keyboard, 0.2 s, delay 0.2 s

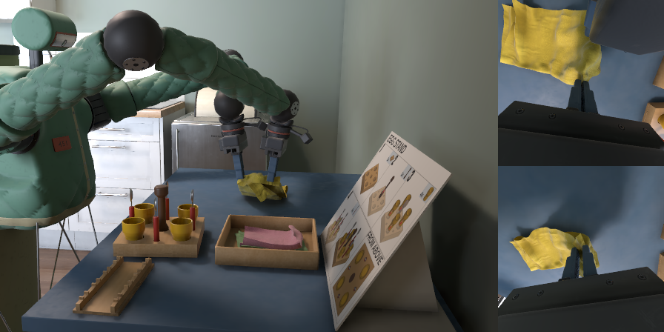R 70 328 1331, -13 99 3, -21 0 -98, 9. L -20 328 1352, 17 99 -4, -20 -1 -98, 3. Base. Camera 419, 0 22 98, 100 -2 0

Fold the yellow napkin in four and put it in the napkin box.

R> a1 f4 s1 x4 L> a2 f4 s2
